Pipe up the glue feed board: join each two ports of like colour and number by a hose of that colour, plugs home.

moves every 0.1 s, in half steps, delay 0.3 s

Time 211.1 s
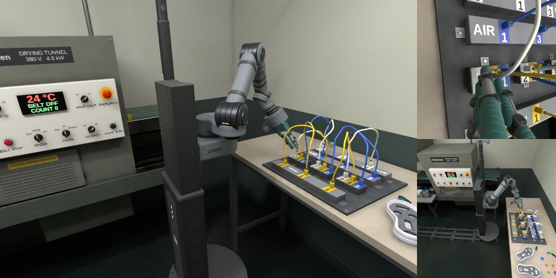C520 R602615518554582483578444472016e545506500

R500520502
hold
R500508500
hold
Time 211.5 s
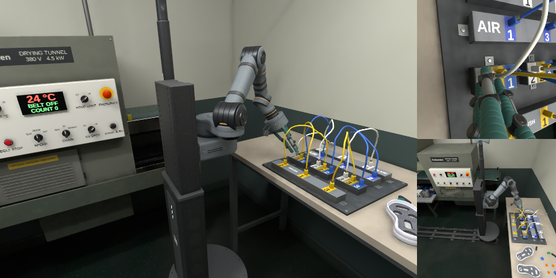C520 R602619517554583484577444471016e545509501

hold
R500512498505500514500
R502518498508500525500
R500522500
R498526502
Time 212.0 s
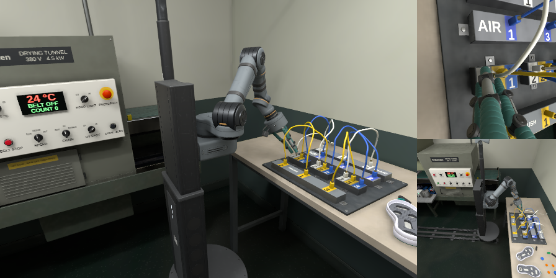C520 R602620517554582484577443471016e545510502

R498534502
R498538500
R500538500
hold
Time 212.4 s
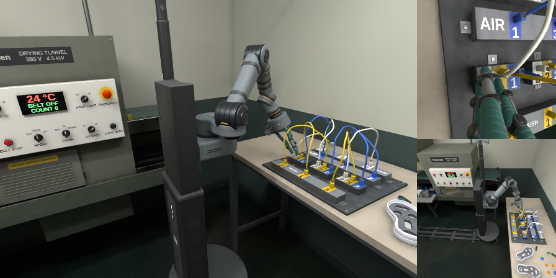C520 R603621517548587486581450469016e549508500

hold
R500514500502500504500
R500500500500500500500
R500498500
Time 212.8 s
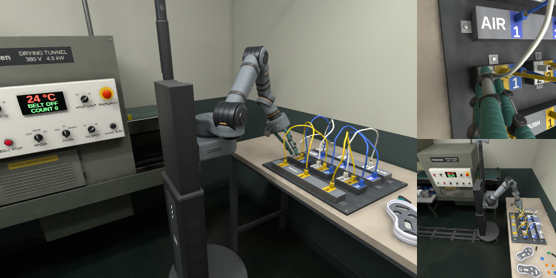C520 R603622517549586486581449469016e549509501

hold
hold
hold
R500496500500500500510
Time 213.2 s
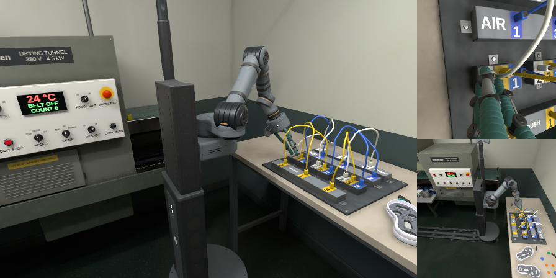C520 R603622517549586486581449469016e548509501

R500496500500500500508
hold
hold
R498498500
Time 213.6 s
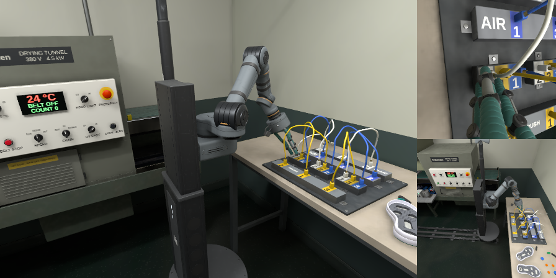C520 R602622517548586486581450469019e548509501

R494490501502502500500
R487476509506506499500
R480456518512514499500
R483450533520526502506
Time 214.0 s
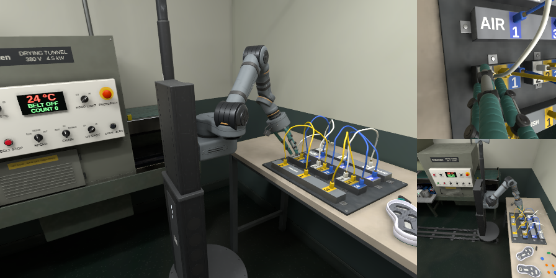C520 R602621517548586486581450469024e548508501

R501464552530540503500
R526486569536552505500
R546512574536558507500
R560528573537558509500
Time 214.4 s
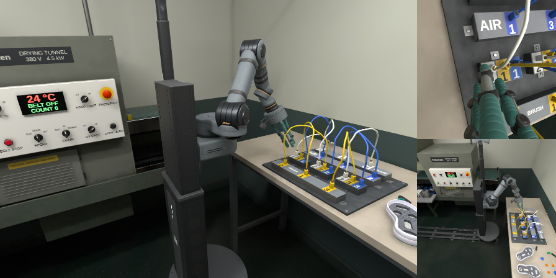C520 R599612523546588489575455452026e545503498

R572528573538556507500
R580520567539556507500
R587508564543554508500
R597498561545552508500
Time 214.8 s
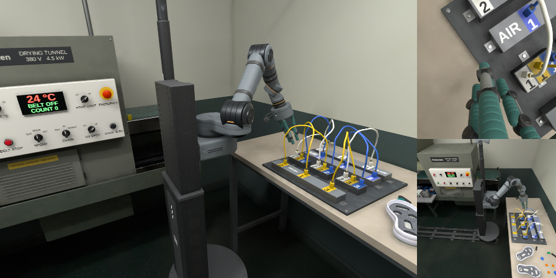C520 R609615539537593496548477415030e554507504

R608488552547550508500
R615482540548550506540
R620480527548552506540
R621482517548550506540
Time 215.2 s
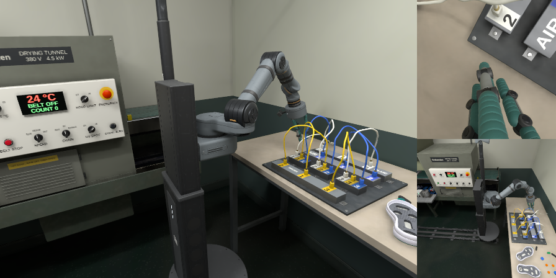C520 R628616553531595511511508401030e568515508

R620488504548548504540
R609496497544546506537
R583506493538538507500e539554471
R554514497530528507500
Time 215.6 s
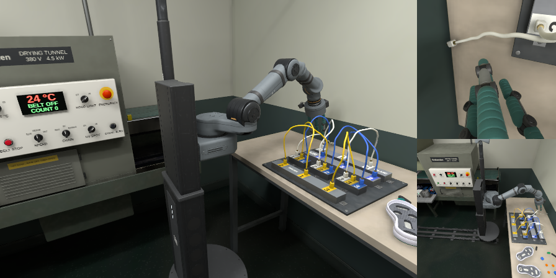C520 R653612559532590531473540412045e582522506

R531516495520520504500
R514514497510512503500
hold
hold
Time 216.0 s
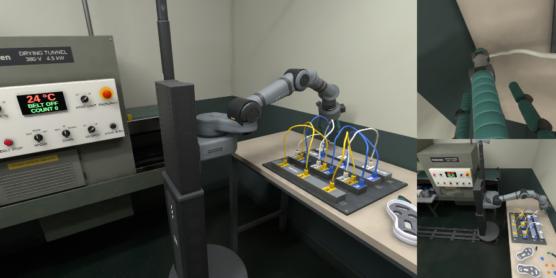C520 R668614559536583543449556435078e592533501

hold
R504510504504498496460
R511520511507498495460
R515524513507498493460
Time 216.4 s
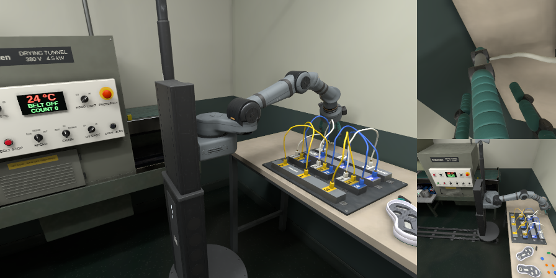C520 R669615559537582544446557438078e593535500

R515522517507498493460
R513522517507498495464
R513522515507500495500
R515524515507500495500
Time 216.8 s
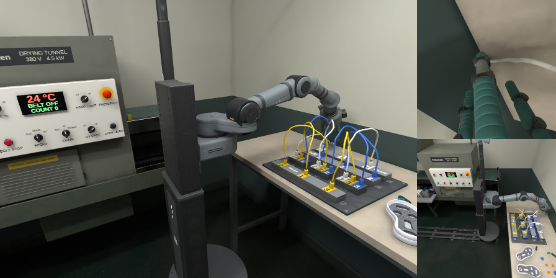C520 R672619561539579548450562440059e593539500

R513524517507498495500
R515524515507498493500
R515526515507498495500
R511528513
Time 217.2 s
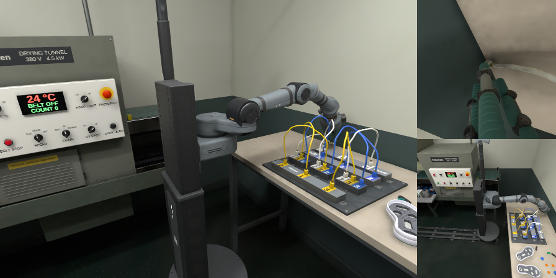C520 R674624565541575552452566442027e594547500

R507526509502500498500
R503518506
hold
hold
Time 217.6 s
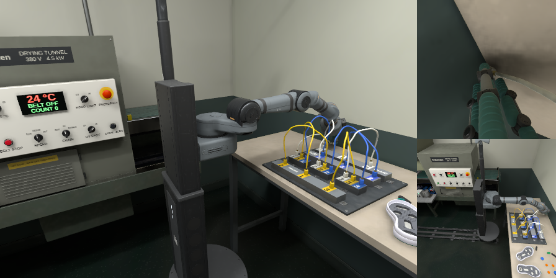C520 R677629568543572555455570444027e596555501

hold
R498500500500500500494
R498500498500500498490
hold
